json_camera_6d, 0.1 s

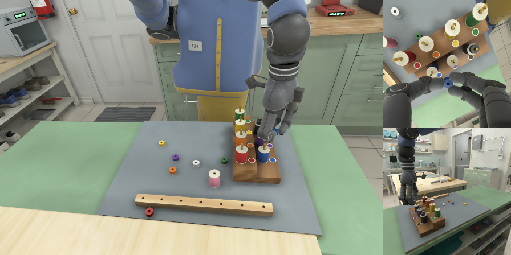R 226 16 600, 14 75 64, 65 -56 52, 7, tips 0 -17 158, 15 13 160, -15 13 160. Camera 509, -9 -79 -61
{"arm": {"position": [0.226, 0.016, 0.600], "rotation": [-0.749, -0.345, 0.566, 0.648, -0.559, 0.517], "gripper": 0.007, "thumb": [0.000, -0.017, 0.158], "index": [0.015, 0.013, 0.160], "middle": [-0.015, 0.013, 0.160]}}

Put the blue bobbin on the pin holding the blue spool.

{"arm": {"position": [0.202, 0.016, 0.574], "rotation": [-0.738, -0.361, 0.570, 0.659, -0.566, 0.495], "gripper": 0.000, "thumb": [0.000, -0.011, 0.156], "index": [0.015, 0.008, 0.157], "middle": [-0.015, 0.007, 0.158]}}
